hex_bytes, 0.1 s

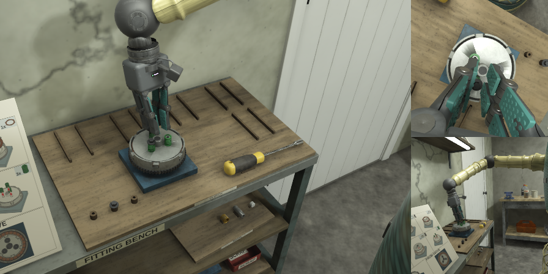R -70 616 763, 15 97 -17, -75 0 -67, 16. Base. Camera 747, 4 65 76, 100 -6 0

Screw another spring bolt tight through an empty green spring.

8027E27FE89E800557DB8800800800
